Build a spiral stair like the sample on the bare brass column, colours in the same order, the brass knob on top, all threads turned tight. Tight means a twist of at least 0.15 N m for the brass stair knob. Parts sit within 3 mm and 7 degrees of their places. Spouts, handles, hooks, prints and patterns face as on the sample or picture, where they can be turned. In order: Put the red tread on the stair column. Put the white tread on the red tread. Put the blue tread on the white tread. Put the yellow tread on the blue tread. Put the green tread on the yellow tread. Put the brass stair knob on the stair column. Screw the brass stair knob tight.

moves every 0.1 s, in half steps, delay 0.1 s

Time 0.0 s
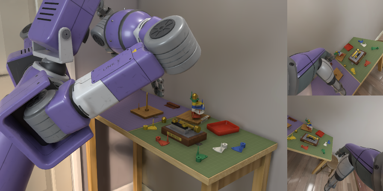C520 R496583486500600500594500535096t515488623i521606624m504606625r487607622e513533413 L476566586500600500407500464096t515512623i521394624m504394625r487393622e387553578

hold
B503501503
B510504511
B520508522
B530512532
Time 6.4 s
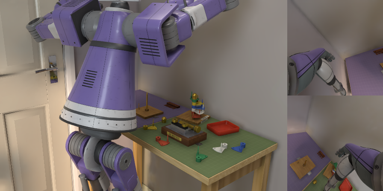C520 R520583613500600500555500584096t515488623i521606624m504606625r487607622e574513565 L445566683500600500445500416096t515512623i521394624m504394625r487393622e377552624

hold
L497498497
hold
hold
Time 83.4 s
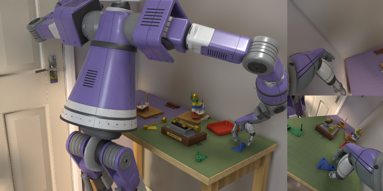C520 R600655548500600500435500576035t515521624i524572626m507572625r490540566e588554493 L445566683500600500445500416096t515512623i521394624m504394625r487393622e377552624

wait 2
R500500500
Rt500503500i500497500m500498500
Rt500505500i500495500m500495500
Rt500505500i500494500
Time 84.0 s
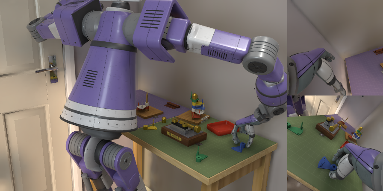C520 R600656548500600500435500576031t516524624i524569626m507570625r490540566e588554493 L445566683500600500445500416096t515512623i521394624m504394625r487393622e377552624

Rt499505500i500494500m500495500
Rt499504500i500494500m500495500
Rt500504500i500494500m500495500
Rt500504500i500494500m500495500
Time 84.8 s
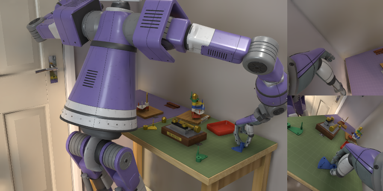C520 R600656548500600500435500576015t515529625i524558626m507559625r490540566e588554493 L445566683500600500445500416096t515512623i521394624m504394625r487393622e377552624

Rr500500497
R500498500i500497499
R500488500m500498499r500500497
R499472502
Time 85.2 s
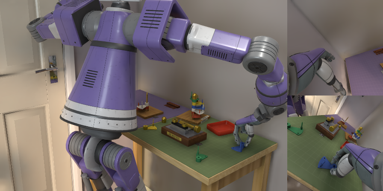C520 R600654548500600500435500576013t515531624i525558626m507560625r490540562e588553492 L445566683500600500445500416096t515512623i521394624m504394625r487393622e377552624

R493450508500498500500
R479434518499496502500r500501499
R453436543499492502500
R429446568500486500500
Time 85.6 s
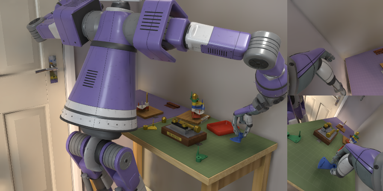C520 R593641555500600500431500572013t515531624i525558626m507560625r490541561e587548488 L445566683500600500445500416096t515512623i521394624m504394625r487393622e377552624

R419456577500484500500
R417456578502484501500
R417456578501484503500
R417458578499486502500e518504551
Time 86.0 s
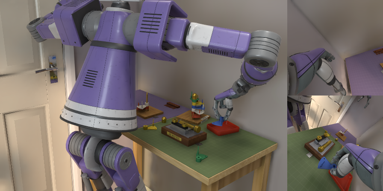C520 R575631572500600500423500563013t515531624i525558626m507560625r490541561e589549493 L445566683500600500445500416096t515512623i521394624m504394625r487393622e377552625

R414462580500486500500e519504564
R413466582500484500500e518508574
R411476583499482502500e516510591
R410482585501484503500
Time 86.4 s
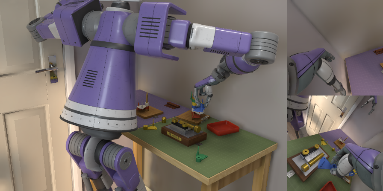C520 R558625588500600500416500555013t515531624i525558626m507560625r490541561e593551510 L445566683500600500445500416096t515512623i521394624m504394625r487393622e377552624

R410492585502484501500
R410496585502484501500
R410500585500484500500
R411502583500484500500e472512620
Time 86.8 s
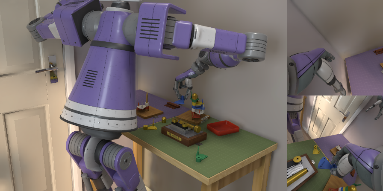C520 R535624609500600499409500542013t515531624i525558626m507560625r490541561e591555535 L445566683500600500445500416096t515512623i521394624m504394625r487393622e377552624

R411502583502482501500e462508618
R411500583502482501500e451512612
R411502583500484500500e441516606
R411502583500484500500e431514603
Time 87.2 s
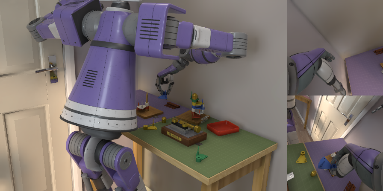C520 R516624627500600499405500530013t515531624i525558626m507560625r490541561e581557561 L445566683500600500445500416096t515512623i521394624m504394625r487393622e377552624

R421502573502486501500e431512586
R433500561502488501500
R453498543502492501500t501505499i499496498r500500499
R474500525503496499500
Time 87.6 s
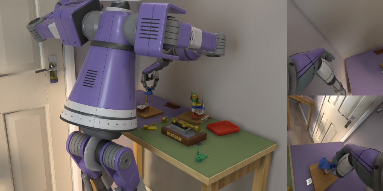C520 R503625639500600499403500523013t515531624i525558626m507560625r490541561e567560576 L445566683500600500445500416096t515512623i521394624m504394625r487393622e377552624

R489500513503498499500
R497500503
hold
hold
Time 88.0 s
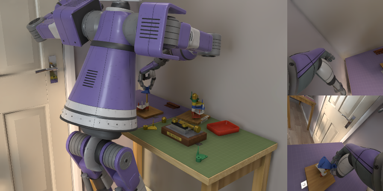C520 R502624640500600500402500522013t515531624i524558625m507560625r490541560e565560578 L445566683500600500445500416096t515512623i521394624m504394625r487393622e377552624

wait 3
R500508500500502500500
R498514499500506500500
R499520497
R501522498
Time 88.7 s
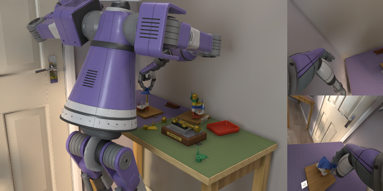C520 R502627640500600500403500524013t515531624i524558625m507560625r490541560e565562577 L445566683500600500445500416096t515512623i521394624m504394625r487393622e377552624

R500522500
R500518500501500498500
R500510500
hold
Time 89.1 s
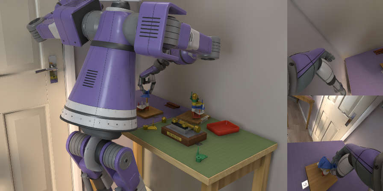C520 R502631640501600500403501524013t515531624i524558625m507560625r490541560e564564577 L445566683500600500445500416096t515512623i521394624m504394625r487393622e377552624

hold
hold
hold
hold
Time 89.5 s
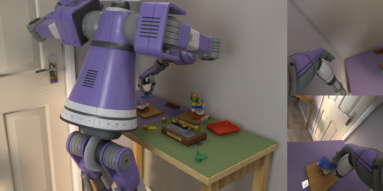C520 R502631640501600500403501524013t515531624i524558625m507560625r490541560e564564577 L445566683500600500445500416096t515512623i521394624m504394625r487393622e377552624

hold
R500508500
R498516499503500499500
R499524497
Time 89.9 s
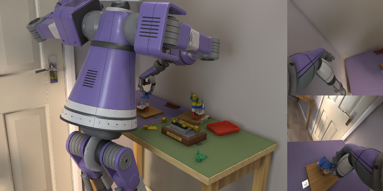C520 R502633640501600501403501524013t515530624i524558625m507560625r490541560e564565577 L445566683500600500445500416096t515512623i521394624m504394625r487393622e377552624

R501528498e496508501
R500530500502498501500
R499528502502496501500
R500524500500496500500
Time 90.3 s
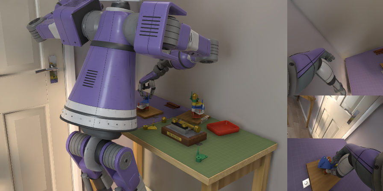C520 R502639640501600502403500523013t515530624i524558625m507560625r490541560e562568577 L445566683500600500445500416096t515512623i521394624m504394625r487393622e377552624

R500518500
R500510500500498500500
R500504500
hold
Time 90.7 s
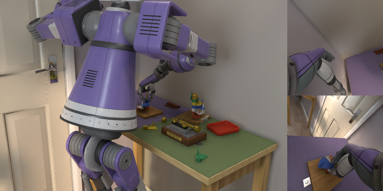C520 R502641640501600502402501521013t515530624i524558625m507560625r490541560e561569577 L445566683500600500445500416096t515512623i521394624m504394625r487393622e377552624

hold
hold
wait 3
Rt500504499i499498500
Rt500501500i500499500m500499500
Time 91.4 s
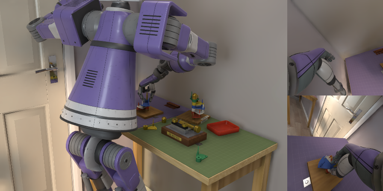C520 R502641640501600502402501521013t515530624i524558625m507560625r490541560e561569577 L445566683500600500445500416096t515512623i521394624m504394625r487393622e377552624

Rt500499500i500501500m500501500
Rt500499500m500502500
Rt500498500i500502500m500502500
Rt500497500i500503500m500503500
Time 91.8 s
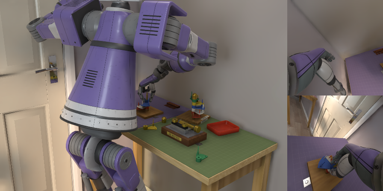C520 R502641640501600502402501521016t515529625i525559626m507561625r490541560e561569577 L445566683500600500445500416096t515512623i521394624m504394625r487393622e377552624

Rt500495500i500507500m500506500r500500501
Rt500493500i500511500m500509500r500499503
Rt500495500m500508500r500499504
Ri499506500r500499504
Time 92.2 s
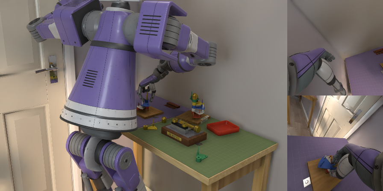C520 R502641640501600502402501521032t515522625i525570626m507570625r490540563e561569577 L445566683500600500445500416096t515512623i521394624m504394625r487393622e377552624

Rr500500503
hold
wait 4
R500498500
R502488501
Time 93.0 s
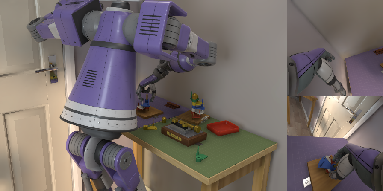C520 R502641640501600502402501521035t515521625i524572626m507572625r490540566e561569577 L445566683500600500445500416096t515512623i521394624m504394625r487393622e377552624

R502472501
R501446498499498502500
R498430489499492502500
R500446460500470500500e524468494
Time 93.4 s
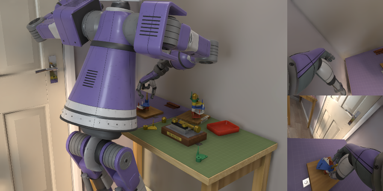C520 R502633639500600502402500520035t515521625i524572626m507572625r490540566e565564577 L445566683500600500445500416096t515512623i521394624m504394625r487393622e377552624

R499472432500450500500
R497498418498442499500
R497512414498436499500
R497520414498436499500e502510494
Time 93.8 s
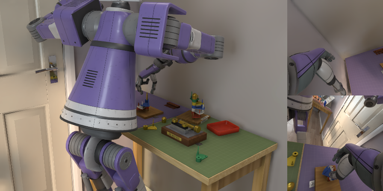C520 R501628622500600502403501478035t515521625i524572626m507572625r490540566e568563574 L445566683500600500445500416096t515512623i521394624m504394625r487393622e377552624

R496522411497436501500e499508497
R496524411496436499500e496508499
R497524414498436499500e493510502
R497528420498436499500e490510505
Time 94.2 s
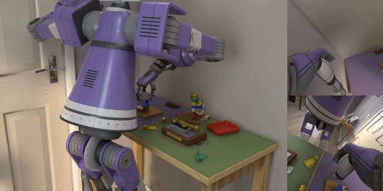C520 R501633604500600501424501435035t515521625i524572626m507572625r490540566e568565573 L445566683500600500445500416096t515512623i521394624m504394625r487393622e377552624

R497532427498438499500e483512511
R497536444498444499500
R499538461498452499500
R499532480498466499500
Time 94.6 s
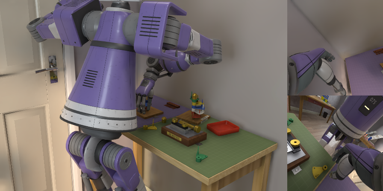C520 R500640592499600501454500411035t515521625i524572626m507572625r490540566e564568576 L445566683500600500445500416096t515512623i521394624m504394625r487393622e377552624

R498524493499478497500
R501512498
R500504500500498500500
hold
